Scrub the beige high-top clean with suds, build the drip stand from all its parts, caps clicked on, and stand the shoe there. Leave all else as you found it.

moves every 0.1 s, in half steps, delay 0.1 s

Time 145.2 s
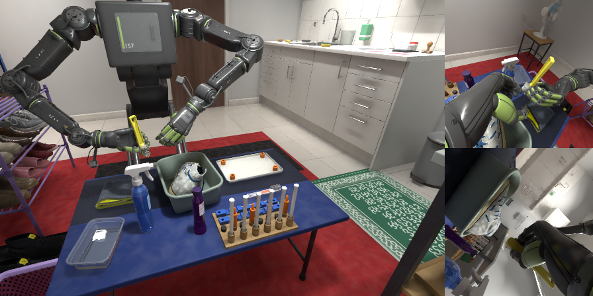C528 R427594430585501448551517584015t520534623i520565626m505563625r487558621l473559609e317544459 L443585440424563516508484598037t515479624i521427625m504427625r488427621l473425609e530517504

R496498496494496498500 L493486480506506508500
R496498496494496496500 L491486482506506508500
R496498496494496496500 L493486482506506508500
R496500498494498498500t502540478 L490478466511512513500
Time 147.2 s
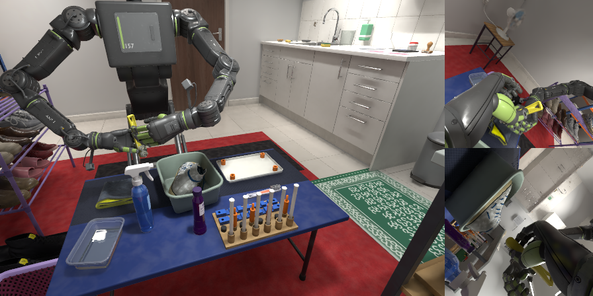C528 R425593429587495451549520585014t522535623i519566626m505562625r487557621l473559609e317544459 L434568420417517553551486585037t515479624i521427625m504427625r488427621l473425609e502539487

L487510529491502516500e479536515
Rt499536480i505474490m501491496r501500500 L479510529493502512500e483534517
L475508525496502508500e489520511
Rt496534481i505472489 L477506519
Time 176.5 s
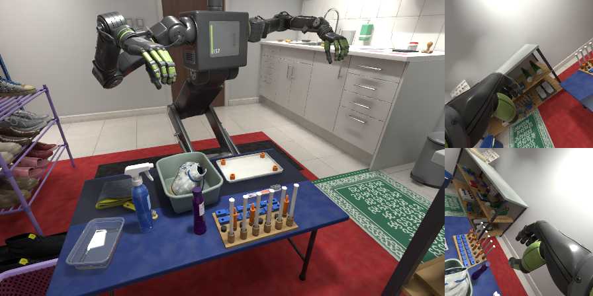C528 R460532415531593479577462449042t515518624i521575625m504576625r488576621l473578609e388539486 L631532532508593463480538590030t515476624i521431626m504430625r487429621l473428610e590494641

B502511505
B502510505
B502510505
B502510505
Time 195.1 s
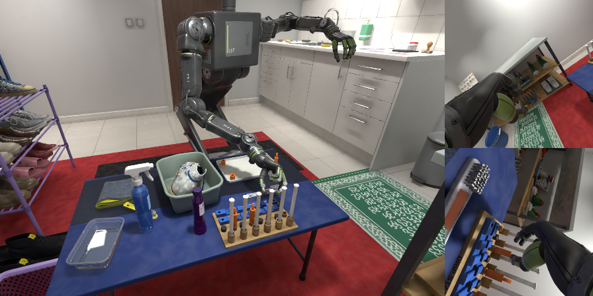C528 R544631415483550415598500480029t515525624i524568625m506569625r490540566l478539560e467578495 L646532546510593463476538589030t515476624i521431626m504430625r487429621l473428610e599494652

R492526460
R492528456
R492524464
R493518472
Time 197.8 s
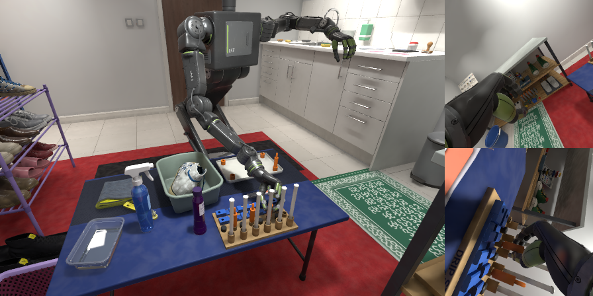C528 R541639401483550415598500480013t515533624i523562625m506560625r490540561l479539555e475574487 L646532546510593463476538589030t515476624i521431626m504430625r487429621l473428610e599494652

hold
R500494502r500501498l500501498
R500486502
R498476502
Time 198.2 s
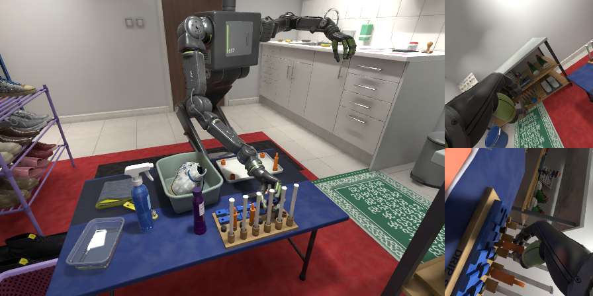C528 R541637401483550415598500480013t515533624i524562625m506560625r490541559l479540553e474574488 L646532546510593463476538589030t515476624i521431626m504430625r487429621l473428610e599494652

R498470502r500501499l500501499
R496464508500502500500
R491464520500504500500
R482472547500508500500
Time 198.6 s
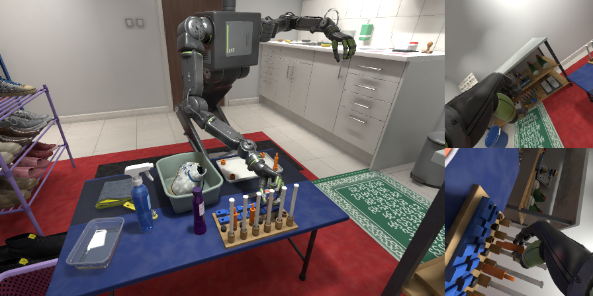C528 R541631402482550415598500479013t515533624i524562625m506560625r490541558l478541552e470575488 L646532546510593463476538589030t515476624i521431626m504430625r487429621l473428610e599494652

R470486576500514500500
R461496596498518500500
R457500604498520500500
R455500606498520500500
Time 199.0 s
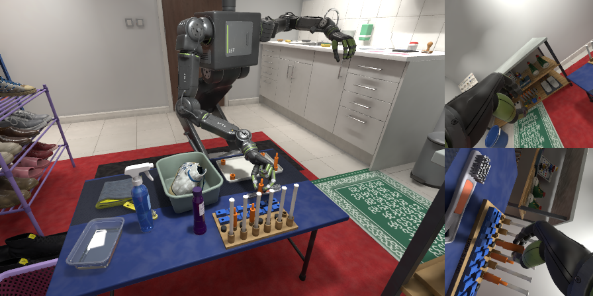C528 R532628422472550418594499467013t515533624i524562625m506560625r490541558l478541552e459580503 L646532546510593463476538589030t515476624i521431626m504430625r487429621l473428610e599494652

R455500606498520500500e468508574
R455500606498520500500e465500556
R457500606498520500500e466496548
R457502602500520502500e473496551
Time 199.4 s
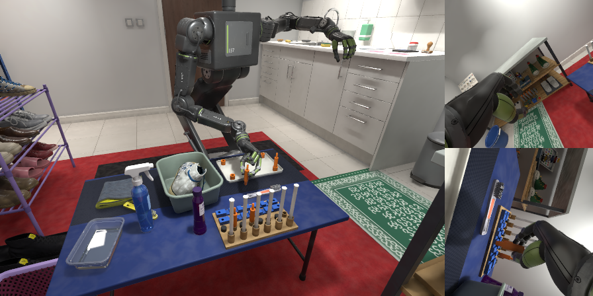C528 R523628442462550422589499455013t515533624i524562625m506560625r490541558l478541552e452580515 L646532546510593463476538589030t515476624i521431626m504430625r487429621l473428610e599494652

R459502598500518502500e474494539
R466502586498516500500e480494531
R471502568498514500500e485494525
R482510549500510500500e492498504
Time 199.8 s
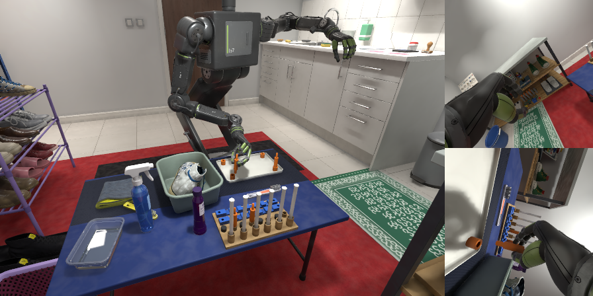C528 R513628464451550428582499443013t515533624i524562625m506560625r490541558l478541552e446579526 L646532546510593463476538589030t515476624i521431626m504430625r487429621l473428610e599494652

R491522526e499500488
R496524510
R498512502
hold
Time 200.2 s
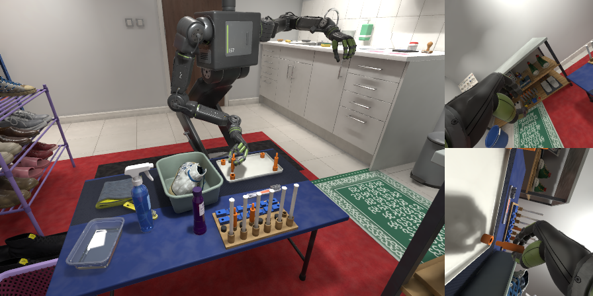C528 R512631467450550429581499442013t515533624i524562625m506560625r490541558l478541552e446579525 L646532546510593463476538589030t515476624i521431626m504430625r487429621l473428610e599493652

hold
hold
R500502502
R502504502
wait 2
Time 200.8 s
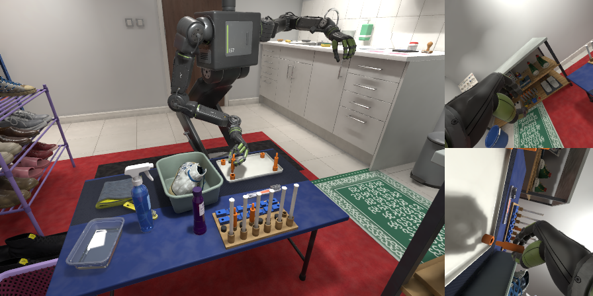C528 R512632467450550429581499442013t515533624i524562625m506560625r490541558l478541552e446579525 L646532546510593463476538589030t515476624i521431626m504430625r487429621l473428610e599493652

hold
R498502502500500498500
R498504502502500494500
R496506500504500492500
R496506500505500490500
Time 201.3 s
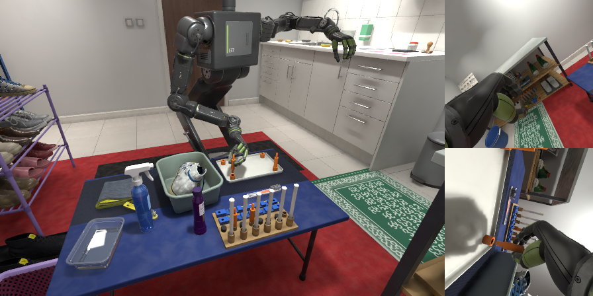C528 R512632467452552430581497442013t515533624i524562625m506560625r490541558l478541552e445579525 L646532546510593463476538589030t515476624i521431626m504430625r487429621l473428610e599493652

R496508500504500492500
R498512502
R498514502
R500512502
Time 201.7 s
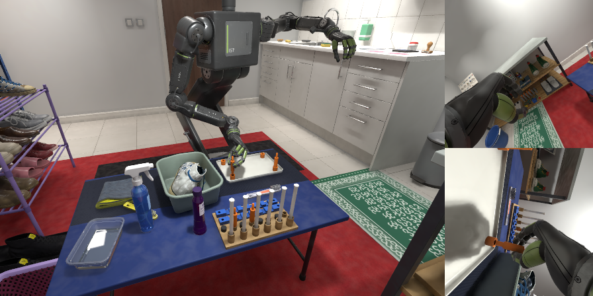C528 R511634467454556431581495442013t515533624i524562625m506560625r490541558l478541552e444578525 L646532546510593463476538589030t515476624i521431626m504430625r487429621l473428610e599493652

R502512502
R502512502
R500514502
R500512502
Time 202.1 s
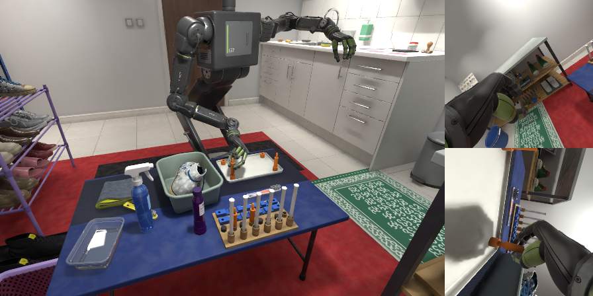C528 R511637467454556431581495442013t515533624i524562625m506560625r490541558l478541552e445578525 L646532546510593463476538589030t515476624i521431626m504430625r487429621l473428610e599493652

R500512502
R500512502
R500512502
R500510502
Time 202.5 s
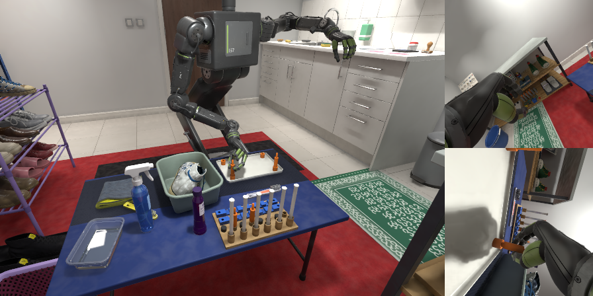C528 R511639467454556431581495442013t515533624i524562625m506560625r490541558l478541552e446579524 L646532546510593463476538589030t515476624i521431626m504430625r487429621l473428610e599493652

hold
hold
Rt500505499r500501499
Rt500502500i500498500m500499500r500501500
Rt500499500i500501500m500501500r500499500
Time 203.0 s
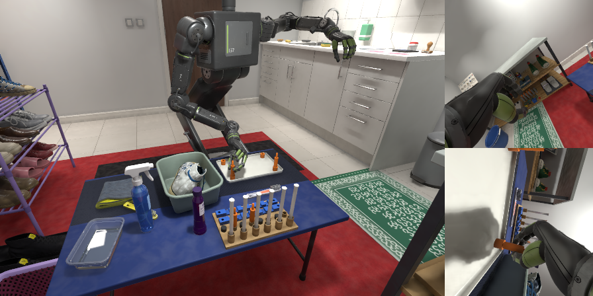C528 R511640467454556431581495442013t515533624i524562625m506560625r490542557l478541552e446579524 L646532546510593463476538589030t515476624i521431626m504430625r487429621l473428610e599493652

Rt500498500i500503500m500503500r500499500
Rt500496500i500505500m500505500
Rt500494500i500506500m500507500r500500502l500500502
Rr500499504l500499503
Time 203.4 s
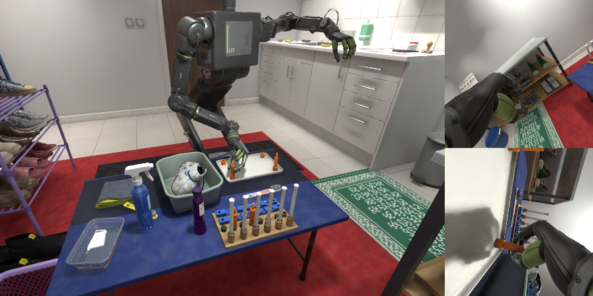C528 R511640467454556431581495442020t515529624i524566626m507564625r490541558l478541552e446579524 L646532546510593463476538589030t515476624i521431626m504430625r487429621l473428610e599493652

hold
Rl501498503
R502490504t500499500r500500502l501499503
R504474506l501499503
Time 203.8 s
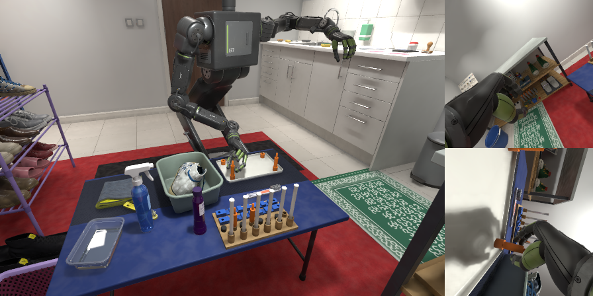C528 R511640467454556431581495442028t515526624i524569626m507568625r491540561l479539556e446579525 L646532546510593463476538589030t515476624i521431626m504430625r487429621l473428610e599493652

R506458510r500500502
R509446514r500500502l500500502
R510446502
R513452479500498502500r499500502
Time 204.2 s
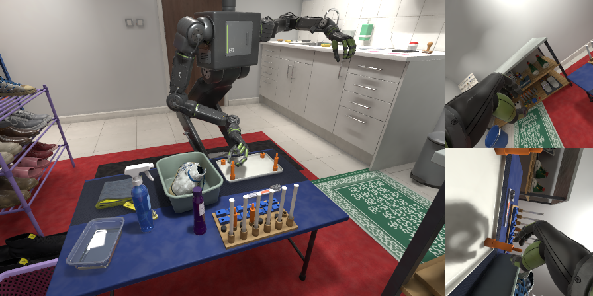C528 R513630469454556431581495442028t515525624i524569626m507568625r491540564l479539559e444578527 L646532546510593463476538589030t515476624i521431626m504430625r487429621l473428610e599493652

R521458445498494504500e504504460
R528466417498492504500r500500501e513506437
R531478400498490502500
R531492392498490502500
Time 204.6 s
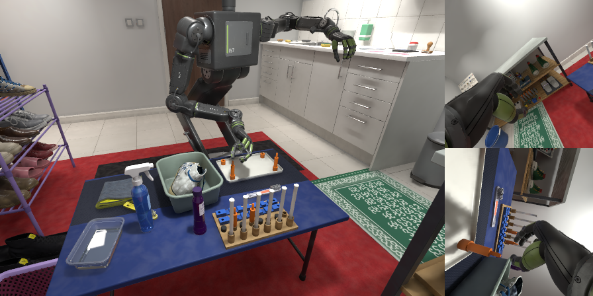C528 R517622458455554429583496445028t515525624i524569626m507568625r490540566l479539559e445579520 L646532546510593463476538589030t515476624i521431626m504430625r487429621l473428610e599494652

R531498392498488504500
R531500390498488504500
R531510392498488504500
R531524396498490502500
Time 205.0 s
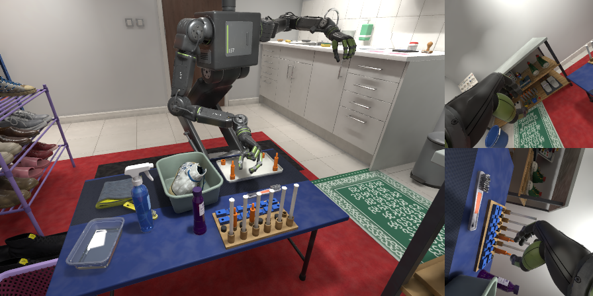C528 R524620434460552425588498452028t515525624i524569626m507568625r490540566l479539559e451579505 L646532546510593463476538589030t515476624i521431626m504430625r487429621l473428610e599494652

R529542402498490502500
R526558411498490502500
R517548441
R507522480500496500500
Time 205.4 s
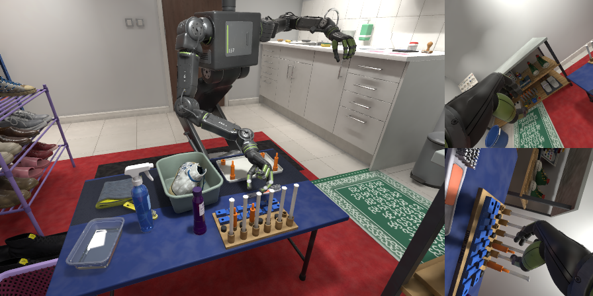C528 R531630409464550421591500458028t515525624i524569626m507568625r490540566l479539559e464576491 L646532546510593463476538589030t515476624i521431626m504430625r487429621l473428610e599494652

hold
hold
hold
hold
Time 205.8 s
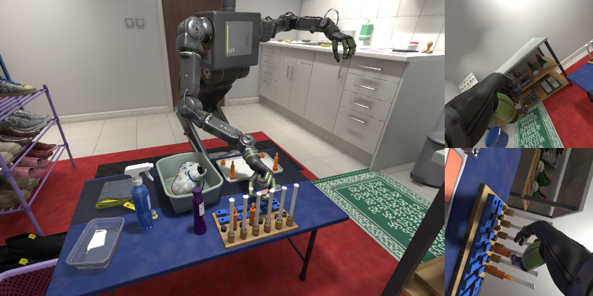C528 R531631408465550421591500460028t515525624i524569626m507568625r490540566l479539559e464576490 L646532546510593463476538589030t515476624i521431626m504430625r487429621l473428610e599494652

R491514482
R482526465
R480526459
R484522465
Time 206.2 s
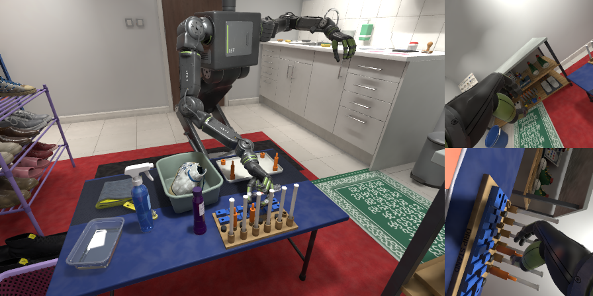C528 R529635403465550421591500460028t515525624i524569626m507568625r490540566l479539559e466575489 L646532546510593463476538589030t515476624i521431626m504430625r487429621l473428610e599494652

R487518473
R491514480
R493512488
R496508492
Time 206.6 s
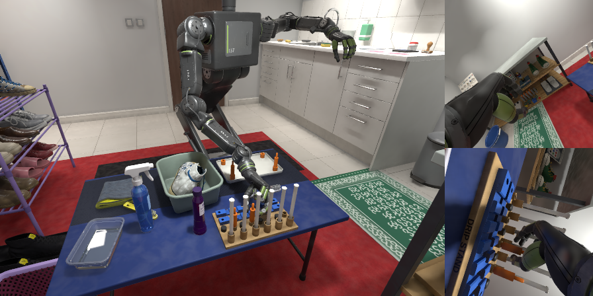C528 R526639397465550421591500460028t515525624i524569626m507568625r490540566l479539559e469573485 L646532546510593463476538589030t515476624i521431626m504430625r487429621l473428610e599494652

R498504496
hold
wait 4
R498498502
hold
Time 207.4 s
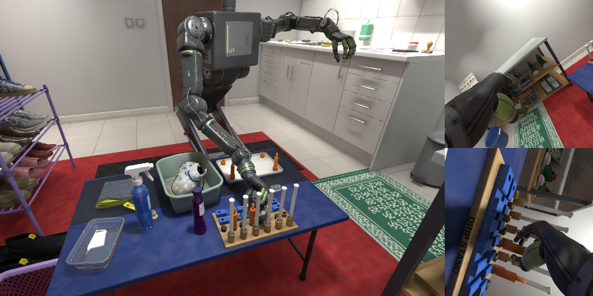C528 R526639396465550421592500460028t515525624i524569626m507568625r490540566l479539559e470573484 L646532546510593463476538589030t515476624i521431626m504430625r487429621l473428610e599494652

hold
hold
Rt500511500i500488500m500489500
Rt501503500i500498500m500499500
Rt500503500i500496499m500497500
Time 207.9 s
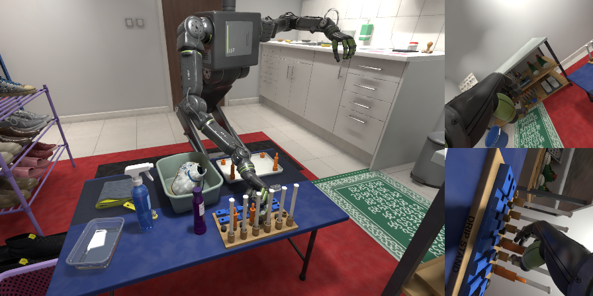C528 R526639396465550421592500460018t515530624i524563626m507563625r490540566l479539559e469573484 L646532546510593463476538589030t515476624i521431626m504430625r487429621l473428610e599494652

Rt500504500i500495499m500495500
Rt500504500i500495500m500495500
Rt500504500i500498500m500495500
Rt501504498i499499499m500500499
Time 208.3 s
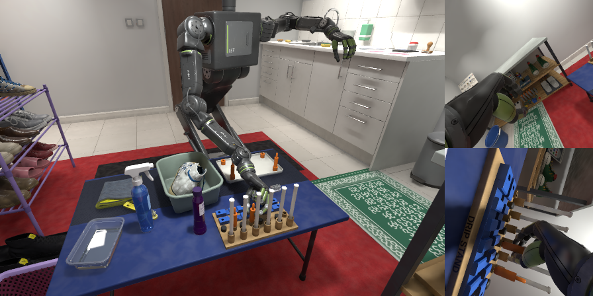C528 R526639396465550421592500460014t515531625i524561626m507560626r490540566l479539559e469573484 L646532546510593463476538589030t515476624i521431626m504430625r487429621l473428610e599494652

Rt501507498i499497499m499498499r500500497l500501498
Rl501500497
Rt501507499i499496499m500497499r500500497l501501497
Ri499495499r500500497l501501498
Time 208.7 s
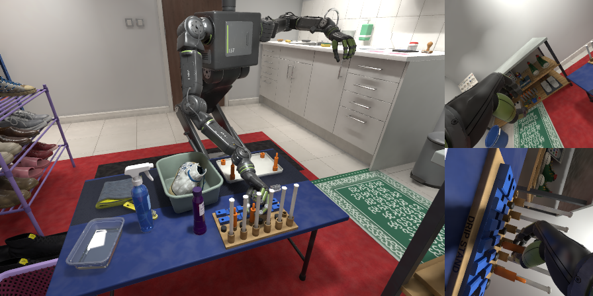C528 R526639396465550421592500460013t515533624i524561626m506560625r490540563l479539558e469573484 L646532546510593463476538589030t515476624i521431626m504430625r487429621l473428610e599494652

Rr500500497l500500498
Rt500507498r500500497l500500498
R500494502
R500486504r500501498l500501498
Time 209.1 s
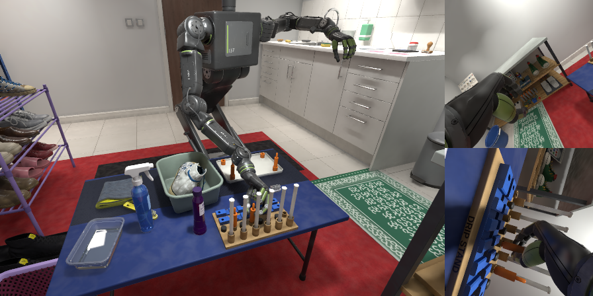C528 R526639396465550421592500460013t515533625i524561626m507560625r490540560l479540555e469573484 L646532546510593463476538589030t515476624i521431626m504430625r487429621l473428610e599494652

R500476502
R500468502
R502464508r499501499l500501499e476496493
R505464522500498500500e470498497
